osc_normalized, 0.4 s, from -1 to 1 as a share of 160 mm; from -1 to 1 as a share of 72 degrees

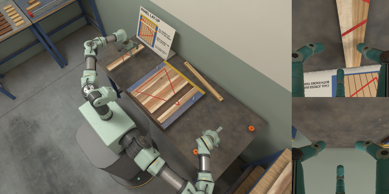R 481 -419 988, 68 0 -74, 37 87 34, 67, tips 0 -42 147, 36 21 147, -36 21 147. L 571 543 923, 28 -1 -96, -33 94 -11, 74, tips 0 45 147, 39 -22 147, -39 -22 147. Base. Camera -12 -449 2163, 26 40 -88, 75 -66 -8

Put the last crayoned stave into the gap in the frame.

[0.000, 0.002, 0.001, 0.000, 0.000, 0.000, 0.05, 0.000, 0.000, 0.000, 0.000, 0.000, 0.000, 0.000, 0.000, 0.000, 0.017, 0.088, -0.017, -0.014, -0.012, 0.042, -0.04, 0.000, 0.000, 0.000, 0.000, 0.000, 0.000, 0.000, 0.000, 0.000, 0.000, 0.000, 0.000]
